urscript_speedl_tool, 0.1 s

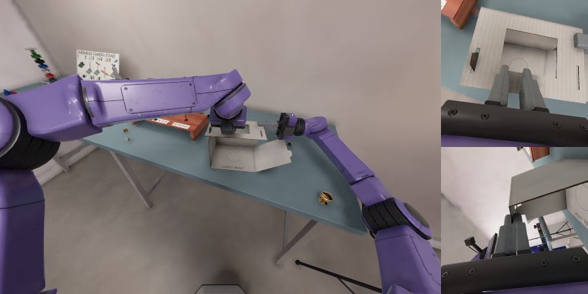R 157 333 498, -100 -1 7, -2 99 -16, 1. L 27 295 419, 6 82 57, 99 0 -11, 21. Base. Head 0 42. Camera 480, 0 67 74, 100 0 0

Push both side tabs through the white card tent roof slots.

speedl(in_tool([0.000, 0.000, 0.000, 0.00, 0.00, 0.00]), a=5) # right
rq_move(255) # right
speedl(in_tool([0.004, 0.009, 0.007, 0.00, 0.00, 0.00]), a=5) # left
rq_move(199) # left
set_base([0.000, 0.000, 0.00])
set_head([0.00, 0.00])
